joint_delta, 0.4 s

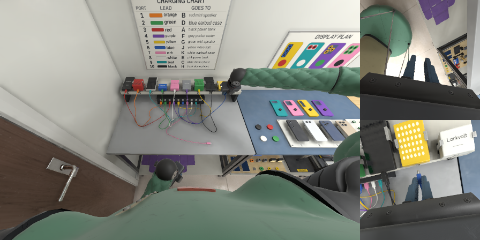R joints 82 69 -105 114 54 -60 67, 727 -428 948, 40 -7 -91, -16 -99 0, 9. L joints -22 10 -40 138 2 -104 80, 279 -31 811, 4 -23 -97, 63 -75 20, 21. Torso joints 801. Base. Head -9 54. Camera 131 -17 1550, 57 -9 -82, -16 -99 0

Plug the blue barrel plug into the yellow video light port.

R499497502494501502497491 L499500500500500500500500
